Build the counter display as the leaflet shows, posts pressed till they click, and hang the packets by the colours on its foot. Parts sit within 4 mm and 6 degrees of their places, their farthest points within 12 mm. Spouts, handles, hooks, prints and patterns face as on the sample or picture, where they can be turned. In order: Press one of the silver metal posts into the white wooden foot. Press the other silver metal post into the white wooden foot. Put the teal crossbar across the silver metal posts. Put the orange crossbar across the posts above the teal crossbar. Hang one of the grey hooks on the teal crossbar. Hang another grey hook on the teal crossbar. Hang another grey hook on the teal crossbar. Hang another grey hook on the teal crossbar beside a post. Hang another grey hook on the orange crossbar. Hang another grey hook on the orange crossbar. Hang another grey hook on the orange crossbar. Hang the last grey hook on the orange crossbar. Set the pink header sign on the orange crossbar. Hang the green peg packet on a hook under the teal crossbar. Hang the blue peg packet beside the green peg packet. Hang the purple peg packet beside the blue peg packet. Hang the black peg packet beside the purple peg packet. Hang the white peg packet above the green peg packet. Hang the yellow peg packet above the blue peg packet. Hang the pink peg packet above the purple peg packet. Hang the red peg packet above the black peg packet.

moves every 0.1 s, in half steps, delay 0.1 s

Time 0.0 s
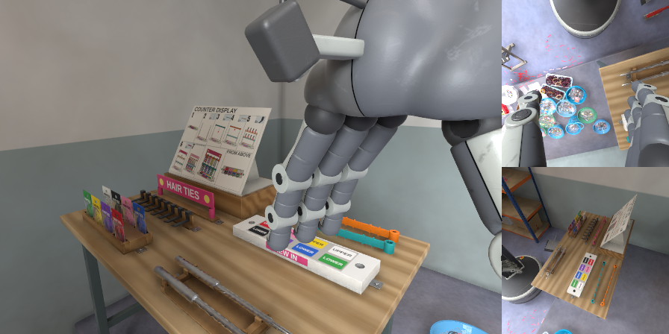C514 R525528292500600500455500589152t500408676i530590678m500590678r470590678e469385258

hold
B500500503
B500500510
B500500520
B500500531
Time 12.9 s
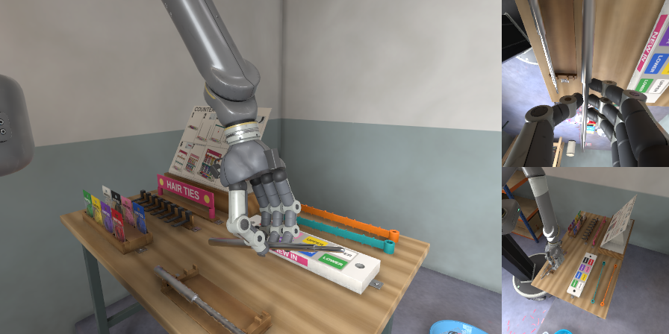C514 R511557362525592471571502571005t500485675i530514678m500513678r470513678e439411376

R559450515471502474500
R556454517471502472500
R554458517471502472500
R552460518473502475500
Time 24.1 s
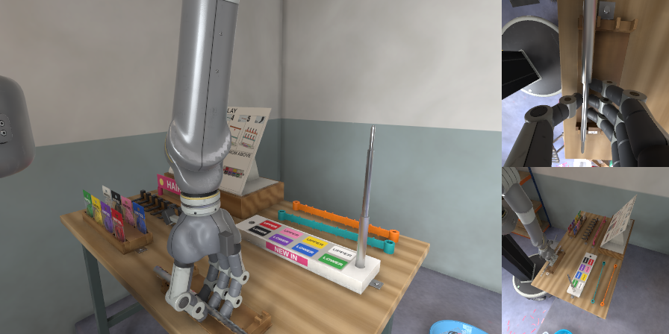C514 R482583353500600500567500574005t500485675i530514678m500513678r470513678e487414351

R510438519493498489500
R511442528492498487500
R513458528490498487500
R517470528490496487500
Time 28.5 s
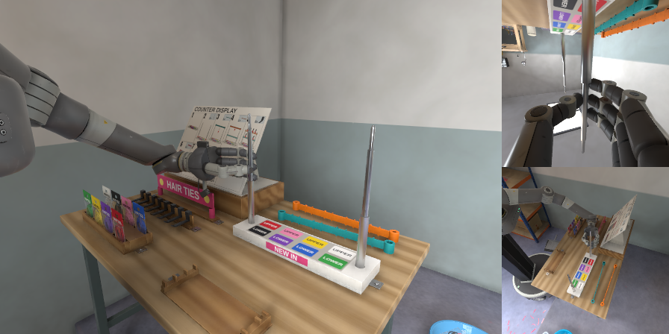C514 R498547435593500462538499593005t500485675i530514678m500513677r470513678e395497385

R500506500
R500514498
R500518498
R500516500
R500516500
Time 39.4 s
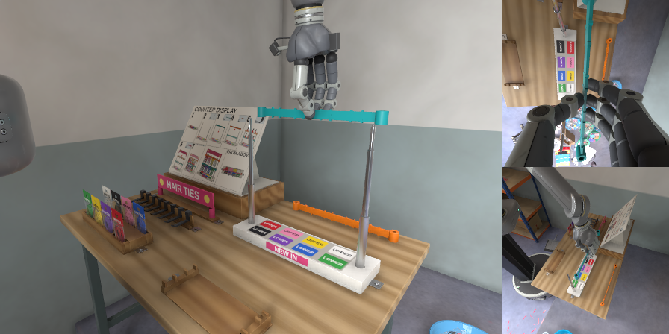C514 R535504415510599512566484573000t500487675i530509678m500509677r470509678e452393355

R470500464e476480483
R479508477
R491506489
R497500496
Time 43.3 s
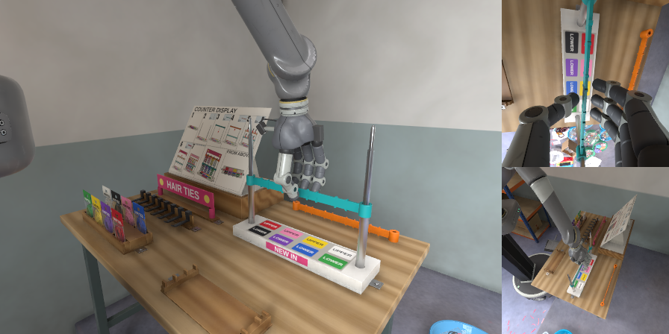C514 R529551407511599512566484573021t500477676i530521678m500521678r470521678e463409366

R511456511
R523452525e485496504
R546468548502500498500
R562492566502500496500
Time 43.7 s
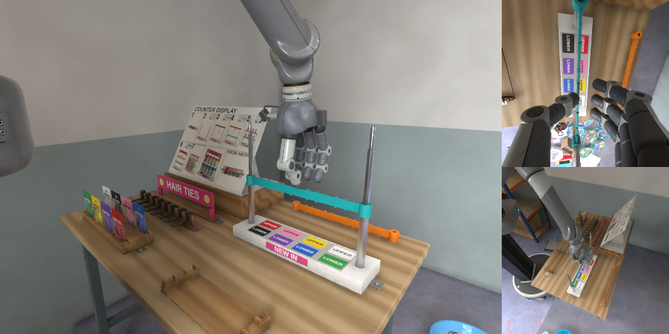C514 R532542412511599512566483573020t500477676i530521678m500521678r470521678e462409367

R570504573502502496500
R570510573504502497500
R566524569
R561544564504500497500
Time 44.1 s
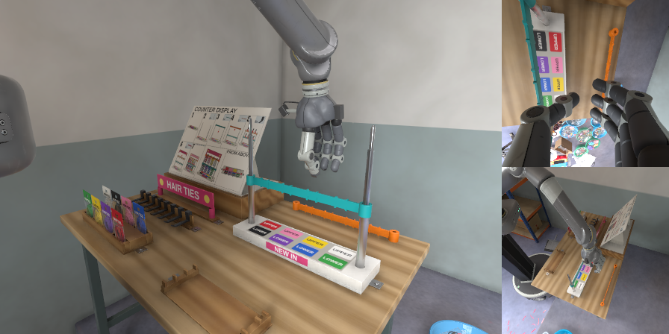C514 R547543427513598514567481572020t500477676i530521678m500521678r470521678e470425373

R555562557505500495500
R548574550507502495500
R543580546
R541582543506500497500
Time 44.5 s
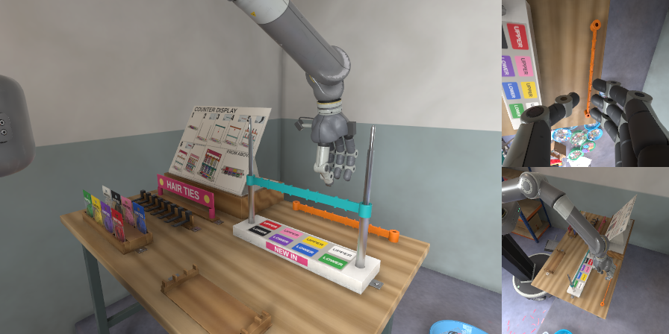C514 R559557440515598516567478571020t500477676i530521678m500521678r470521678e479447377

R532578532
R523570523504500497500
R513554512
R506538503
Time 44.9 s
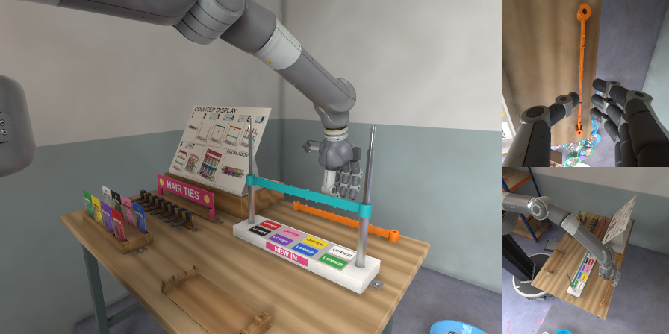C514 R565573446516597517567476571020t500477676i530521678m500521678r470521678e485468375

R502516500
R500504500
hold
hold
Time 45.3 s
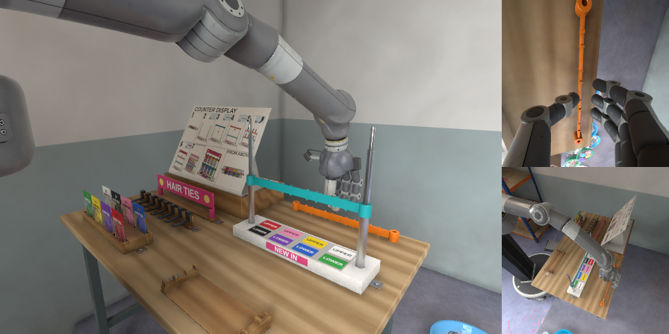C514 R565576446517597518566475571020t500477676i530521678m500521678r470521678e485469375

R500512500
R500524500
R500536498
R500536500
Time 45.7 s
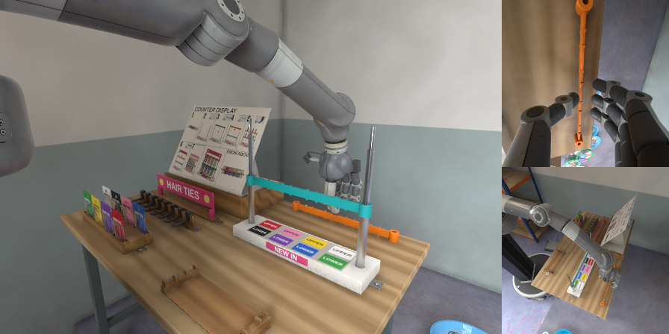C514 R565580446517597518566475570020t500477676i530521678m500521678r470521678e486474374

R500532498
R500526498
R500514500
hold
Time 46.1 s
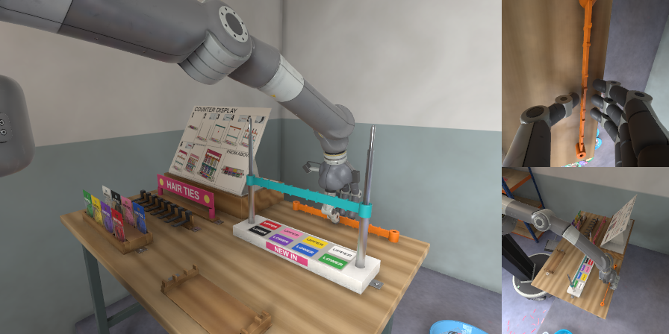C514 R565586446517597518566475570020t500478676i530521678m500521678r470521678e487480372

Rt500499500
R500502500
Rt500504500i500496500m500495500r500496500
Rt500505500i500495500m500494500r500495500
Rt500505500i500495500m500494500
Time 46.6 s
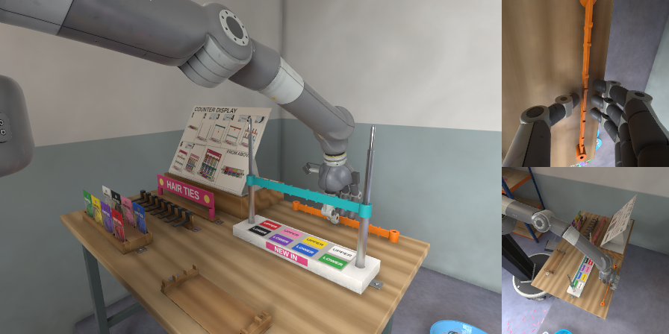C514 R565586446517597518566475570017t500479676i530519678m500519679r470519678e487480372

Rt500505500i500495500m500494500r500495500
Rt500505500i500495500m500494500r500495500
R500500500t500505500i500495500m500494500r500495500
Rt500505500i500495500m500494500r500495500
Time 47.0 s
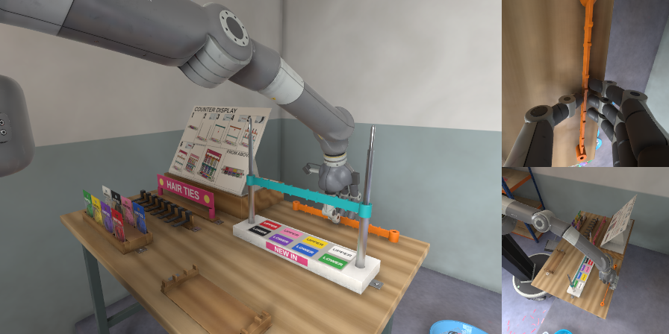C514 R565587446517597518566475570004t500485676i530513678m500512679r470513678e487480372

Rt500499500i500495500m500499499r500495500
Rt500502500i500499500m500497499r500499500
Rt500514494i500494497m500491496r500494497
Rt500527486i500488494m500485494r500488494
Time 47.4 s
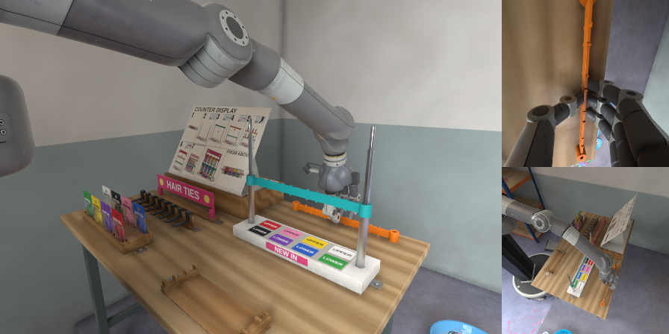C514 R565586446517597518566475570001t500486676i530510678m500510679r470510678e487480372

Rt500535479i500482491m500480490r500483491
R500498500
R500484500m500480491r500483492
R500466500m500480491
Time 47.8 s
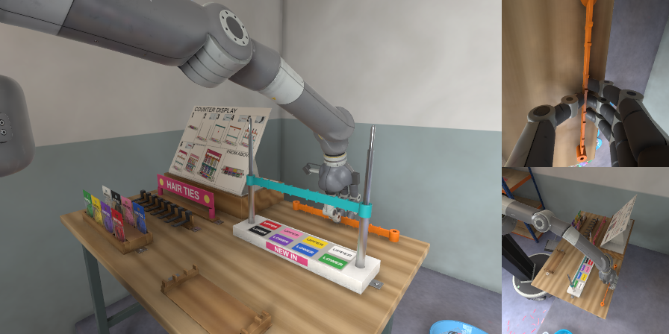C514 R565586446517597518566475570000t500488675i530509678m500509678r470509677e486478373

R495442493
R486426482
R475412475498500502500e464382518
R466406468
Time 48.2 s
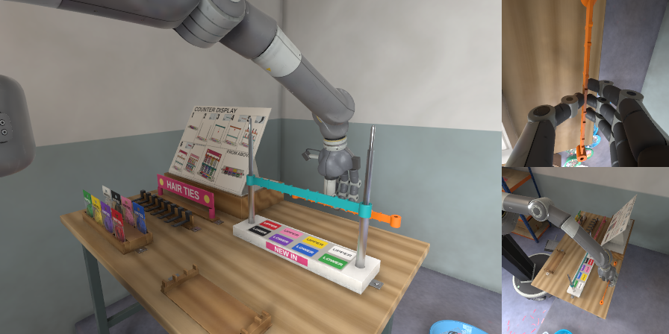C514 R563571443517597519566475570000t500488675i530509678m500509678r470509677e482457377

R464404463496500503500
R464404461
R464404461496500503500
R464404463
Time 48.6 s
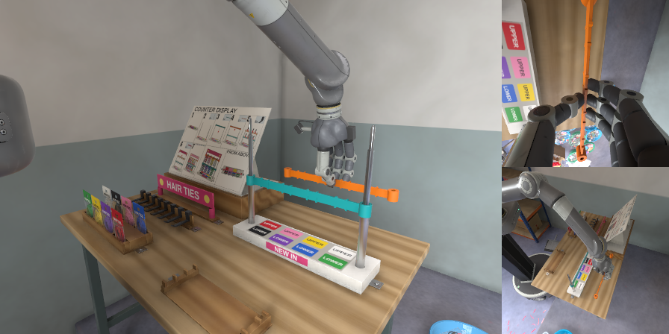C514 R555550435516597517566477571000t500488675i530509678m500509678r470509677e473432375

R466404464496500503500
R466404464496500503500
R466404464496500503500
R466404464496500503500
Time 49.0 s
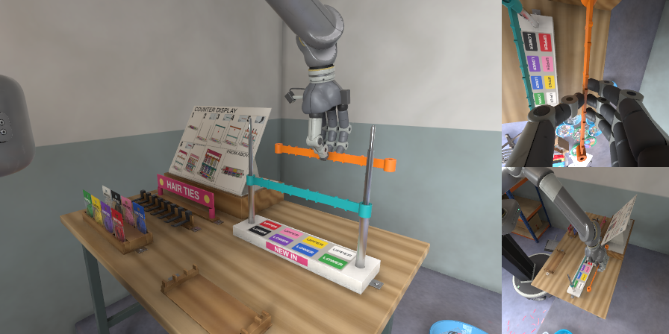C514 R547529427514598516567479572000t500488675i530509678m500509678r470509677e465413368

R466406464496498503500
R466408464496498503500
R464414461496500503500
R461426457e458450465
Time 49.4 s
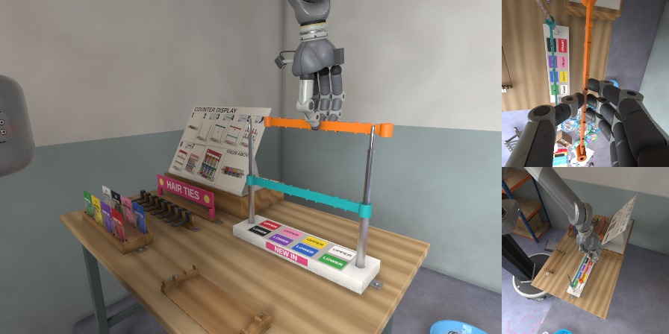C514 R539509419512598514566481573000t500488675i530509678m500509678r470509677e456398359

R459454455496500501500
R459482455
R468500464498500502500
R479506473
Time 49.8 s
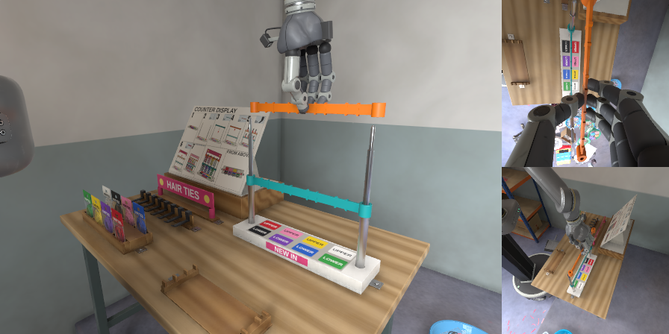C514 R530503409512598513566482573000t500488675i530509678m500509678r470509677e448390352

R490506487
hold
hold
hold
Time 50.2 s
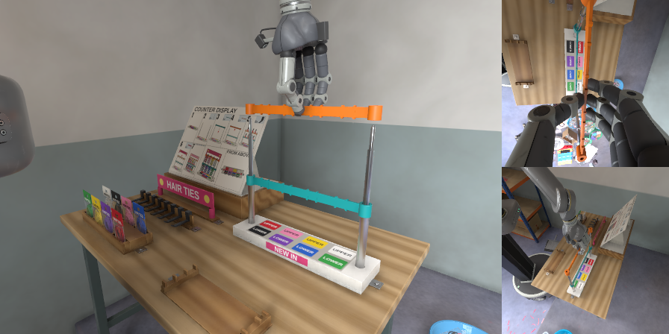C514 R529504408512599513566483573000t500488675i530509678m500509678r470509677e448389351

hold
R500508500
R498520500
R498528500
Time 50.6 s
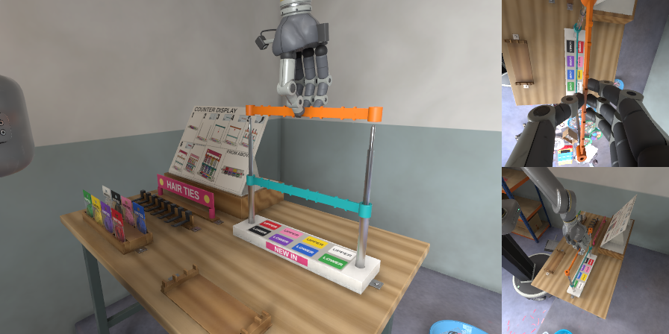C514 R529506408511599512566483573000t500488675i530509678m500509678r470509677e448390352

R500532500502500500500
R500540500
R500544500
R500536500
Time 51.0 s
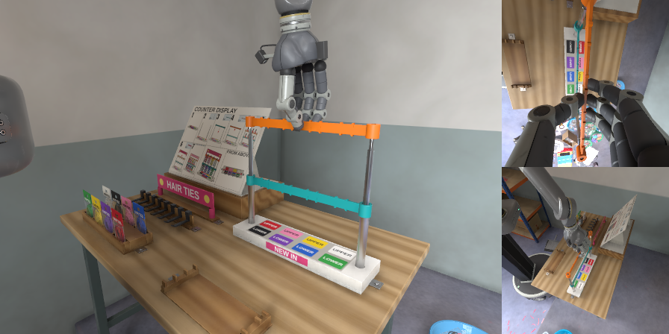C514 R529515408511599513566483573000t500488675i530509678m500509678r470509677e451393355

R498524500
R498512500
hold
R500502500
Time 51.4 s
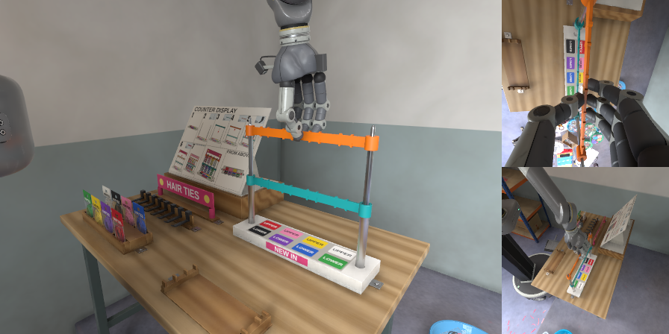C514 R528518408511598513566483573000t500488675i530509678m500509678r470509677e452394356

hold
Rt500527485i500489495m500481491r500489495
Rt500515493i500501501m500494498r500501501
Rt500486507i500545509m500522506r500546509
Rt500449509i500590496m500550507r500591496
Rt500428504i500594485m500576499r500594485
Rt500437497i500570474r500569474
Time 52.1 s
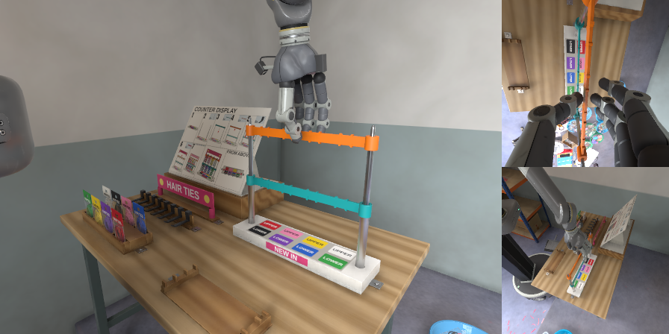C514 R528518408511598513566483573055t500463684i530571685m500541686r470571685e452394356

Rt500463493i500534480m500536492r500534480
Rt500479492i500516488r500517487
Rt500486495i500508493r500508493
R500498500t500496496m500497499
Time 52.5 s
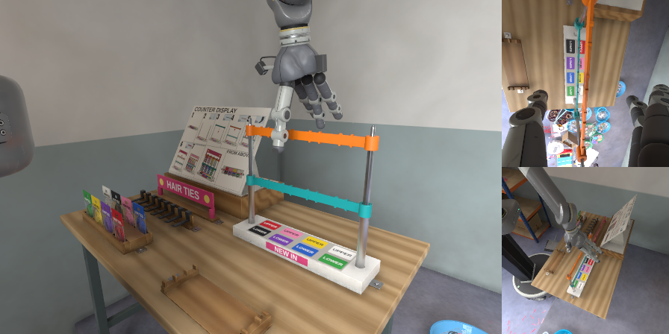C514 R528518408511598513566483573152t500413678i530620662m500590679r470621660e452394356

R500484500t500509498m500488499
R498466500t500511499
R486452502500496500500t500510499m500489500
R469450504498492498500t500508499m500488500
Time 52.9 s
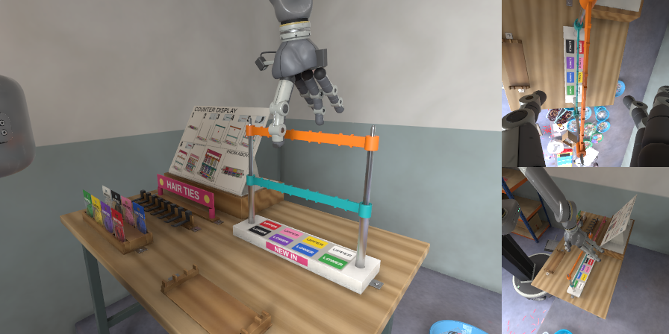C514 R528513408511598513566483573136t500419676i530623658m500578678r470624657e449391353

R451464506499488496500t500507500m500488500
R438482509499484496500t500506500m500489500
R435490508498482498500t500507500m500488500
R437490508498482498500t500507500m500488500
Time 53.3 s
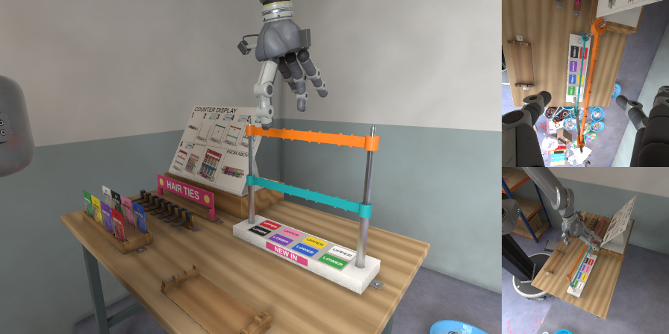C514 R517506409513598514558481580115t500427676i530623658m500565678r470624657e442385347

R435490508498484498500t500508500m500488500
R435490508499484496500t500508500m500488500
R434492510499484496500t500509500m500488500
R436496512498482498500t500509500m500488500
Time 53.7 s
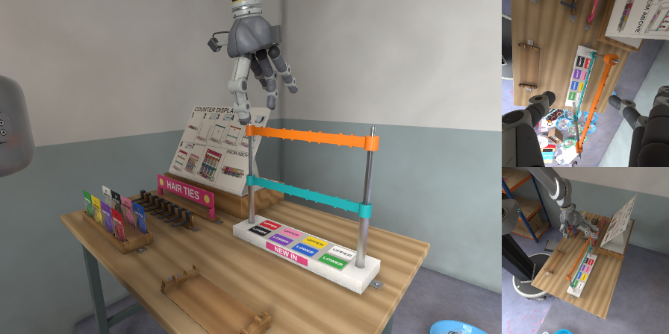C514 R502504411514598515546480586092t500435676i530623658m500550678r470624657e435381341

R438500516498482498500t500510500m500488500e471494492
R437506518499482496500t500510500m500488500e472496499
R439514525499482496500t500510500m500488500
R444520527498482498500t500510500m500488500
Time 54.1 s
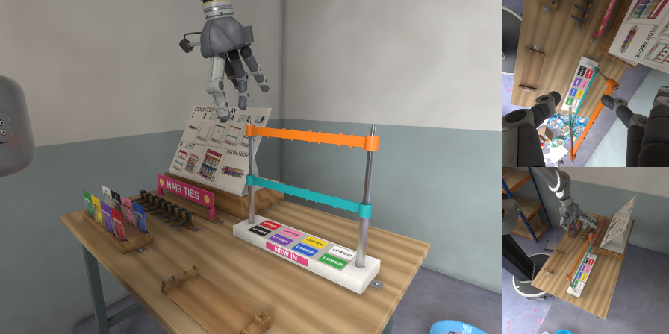C514 R488505415515598516533480592067t500446676i530623658m500536678r470624657e429380340

R450524530498482498500t500511500m500488500
R452528532499482496500t500512500m500488500
R449530534499484496500t500512500m500495500
R451530534499484496500t500513500m500495500
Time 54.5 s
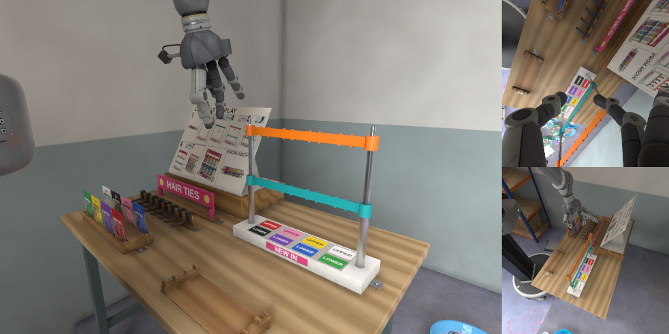C514 R477510422515598516520481596040t500458676i530623658m500522678r470624657e426382345

R451530534500482496500t500513500
R454530533500482496500t500514499
R454530533498484498500t500507499
R451530534498484498500t500509497i500499500m500486495r500497502
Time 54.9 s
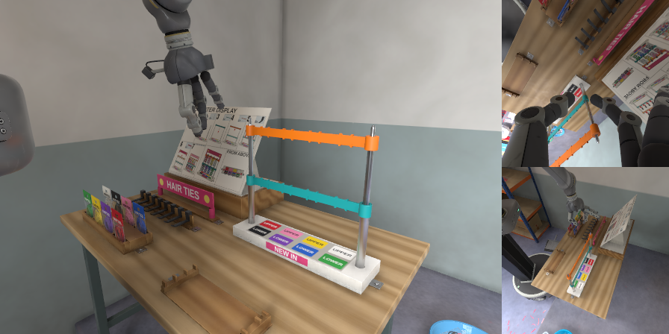C514 R466517429516597517507481598023t500472676i530623658m500518678r470624657e422386351

R451530534500482496500t500504500i500502498m500500499r500501500
R451530534500482496500t500504501i500502498m500503501r500501499
R451530534500484496500t500503501m500507502
R453530535500484498500t500507497i500502498m500489496r500498502
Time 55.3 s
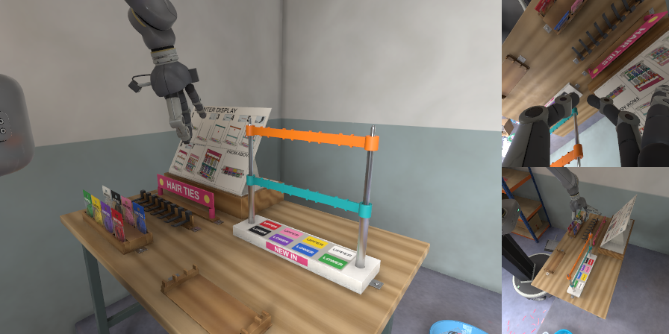C514 R456524437516597519493482598016t500478676i530621660m500517678r470624657e418391357

R453530535500482498500t500501500i500505496m500501500r500501500
R454530533499482496500
R452530532499482496500i500503497
R452530532500484496500
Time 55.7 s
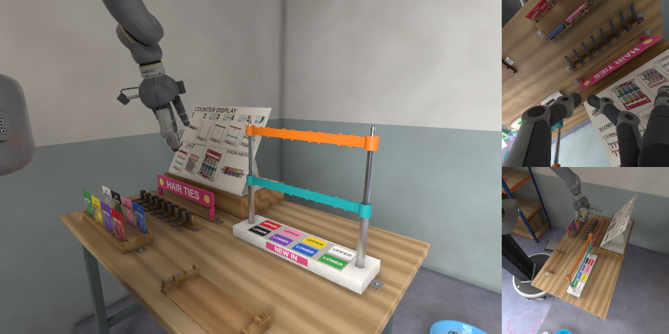C514 R445531445516597519480484597013t500480675i530625657m500516677r470624657e414396363

R451530534500484496500
R451530534500482496500
R453530535500482498500
R454528533500482498500
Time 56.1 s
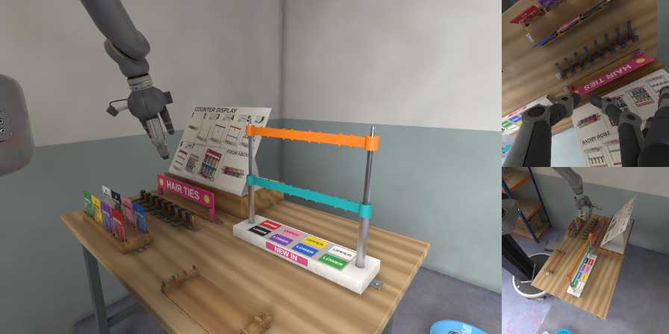C514 R434538452516596521467485593016t500479676i530624657m500518678r470623658e409403369

R454530533499482496500
R451530534499484496500e469538520
R451530534500484496500
R454530533500482496500
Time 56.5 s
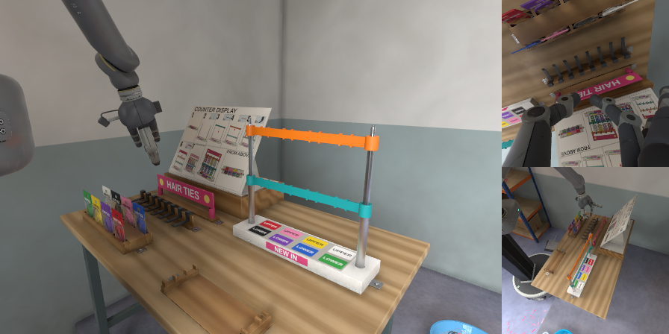C514 R424544460516596522455488588016t500479676i530624657m500518678r470623658e403411373

R454530533500482498500
R453530535500484498500
R451530534500484496500
R451530534500482496500
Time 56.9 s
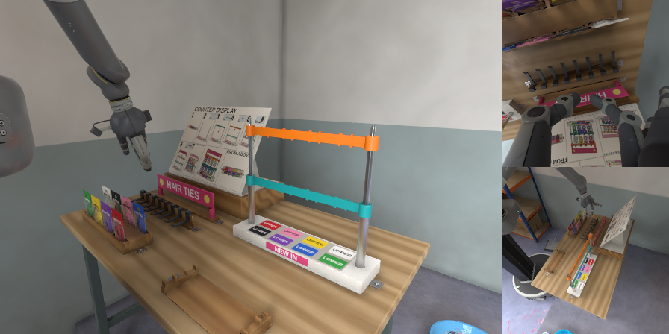C514 R414551467516596523443489582016t500479676i530624657m500518678r470623658e399420378

R451530534500482496500
R454530533500482498500
R454530531500484498500
R458532531500484496500
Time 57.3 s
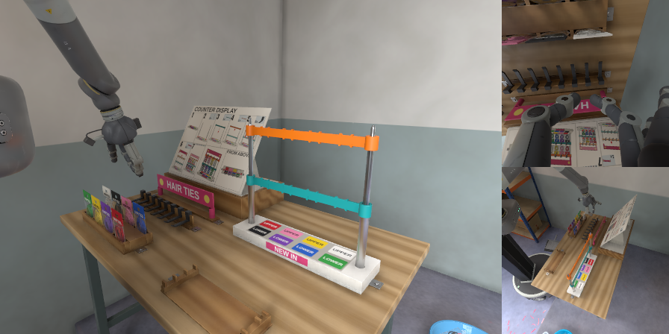C514 R403558475515596525433492574016t500479676i530624657m500518678r470623658e396430382

R460538527500486496500
R469544524500488498500
R480546516500492500500
R491550507
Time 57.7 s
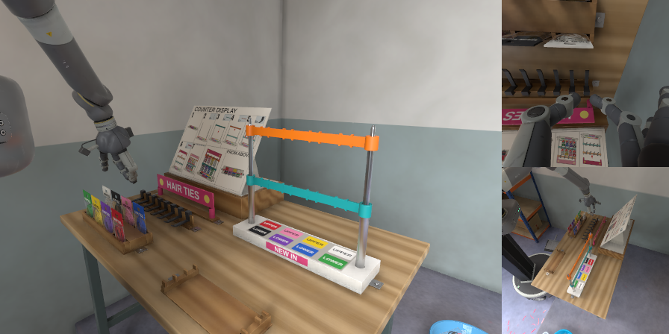C514 R395567481515595526426494566016t500479676i530624657m500518678r470623658e393442385

R498550502
R500550500
R500546500
R500544500
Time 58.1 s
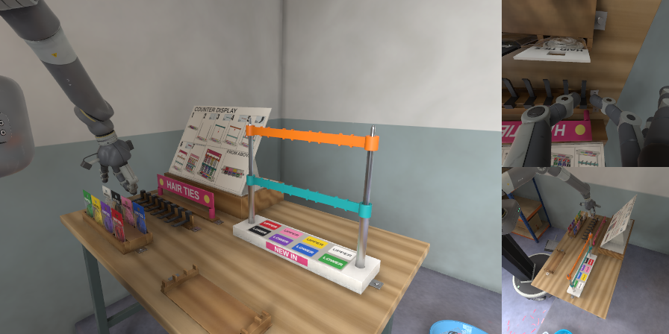C514 R394578481515596526425494566016t500479676i530624657m500518678r470623658e393450387

R500538500
R500532498
R500516500
R500504500
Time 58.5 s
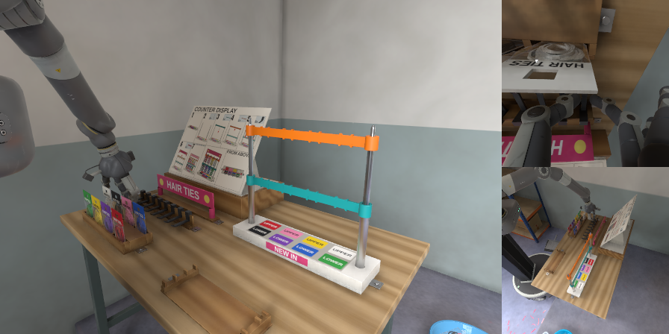C514 R394586481515596526425494566016t500479676i530624657m500518678r470623658e393456388

hold
hold
R500500498
hold
R500500498
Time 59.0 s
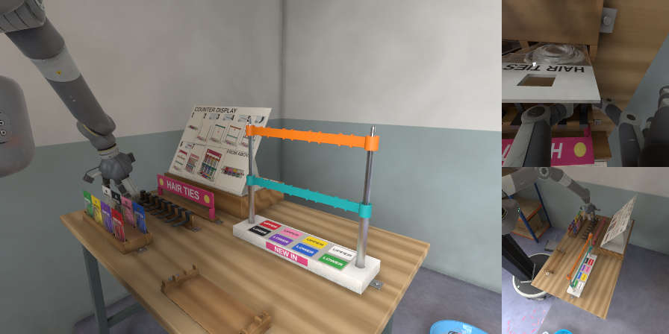C514 R394586481515595526425494566016t500479676i530624657m500518678r470623658e393456388

hold
hold
Rt500504500m500497500
Rt500505500m500496500
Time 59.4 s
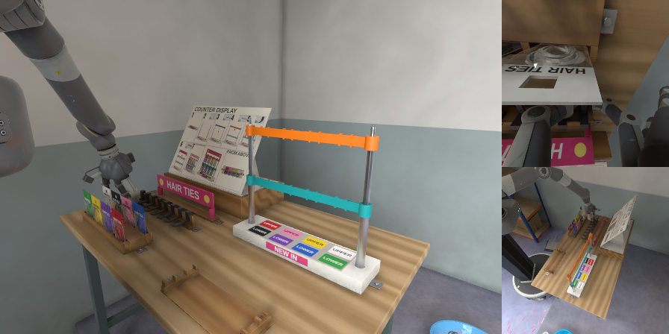C514 R394586481515595526425494566015t500479676i530624657m500518678r470623658e393456388

Rt500505500
Rt500505500m500496500
Rt500502500m500496500
Rt500502499m500497499r500501499
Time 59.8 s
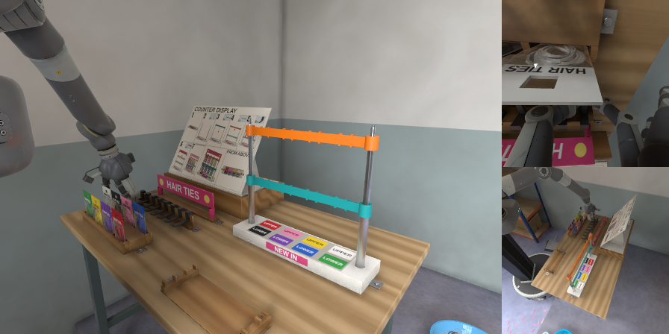C514 R394586481515595526425494566007t500484676i530624657m500515678r470623658e393455388

Rt500505498i500495504m500493497r500498501
Rt500507497i500493506m500491496r500493505
R502496500i500492506r500491507
R502484500t500507497i500492506m500490496r500493505
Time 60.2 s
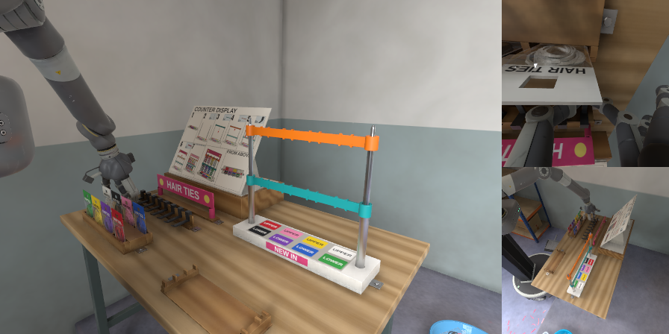C514 R394586481515595526425494566006t500485676i530618662m500514678r470613667e393455388

R500466500i500492506r500497502
R500448500i500492505r500499500
R507440495i500492505
R531444476i500492505r500503498
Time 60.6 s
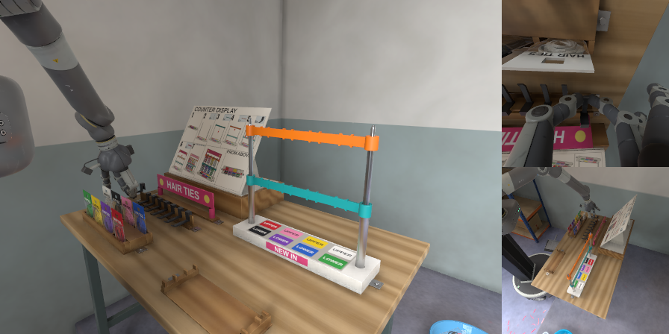C514 R395576480514595526425493566005t500485676i530608669m500514678r470604673e394446387

R560452455i500492505r500504497
R580466443i500492505
R586478436i500492504
R587484434e536440484
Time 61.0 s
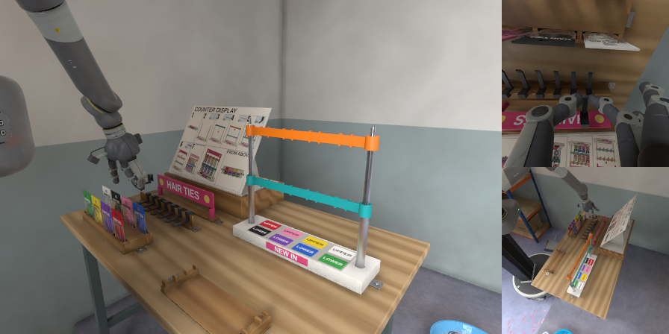C514 R411568469514595527425493566005t500485676i530599674m500514678r470602674e401429383

R587484434
R589484434i500497501
R589484434
R589482434
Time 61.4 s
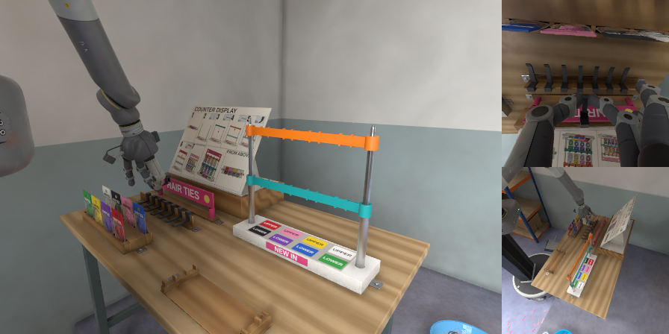C514 R430564454514595527425493566005t500485676i530595676m500514678r470602674e411417379

R587482434
R589484434
R589484434
R587484434
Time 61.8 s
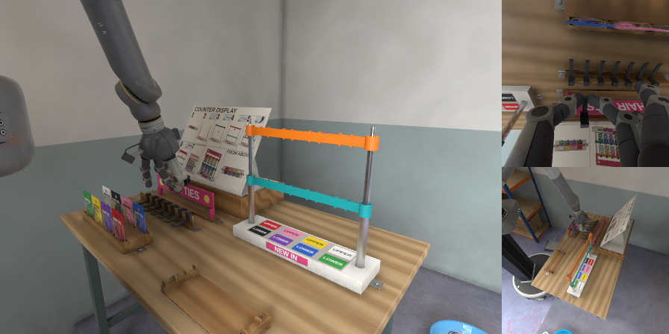C514 R449560440514595526425493566005t500485676i530594676m500514678r470602674e425408375

R587484434
R587484434
R589482434500500500500
R588482436
